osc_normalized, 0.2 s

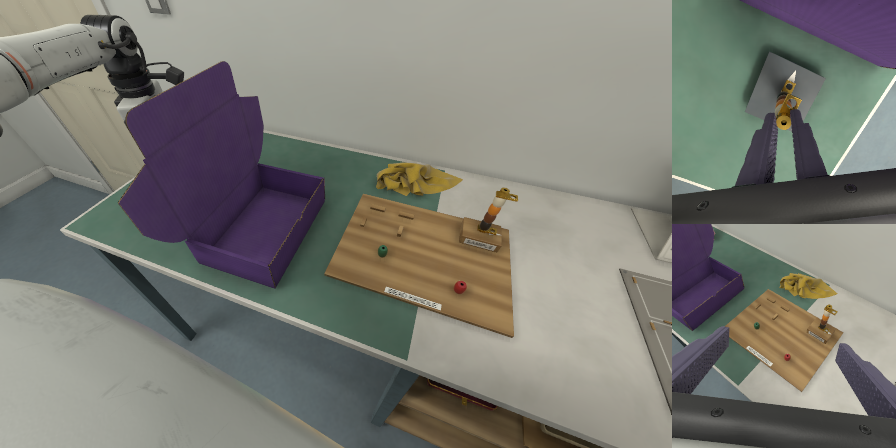R 396 -168 428, 57 52 -63, 61 -78 -9, 128. L 469 640 164, 0 0 -100, -78 -63 0, 17. Base. Head 27 47. Camera 141 36 555, 61 31 -73, 45 -89 0

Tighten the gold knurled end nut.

[0.000, 0.000, 0.000, 0.000, 0.000, 0.000, -1.00, 0.000, 0.000, 0.000, 0.000, 0.000, 0.000, 0.56, 0.000, 0.000, 0.000, 0.000, 0.000]
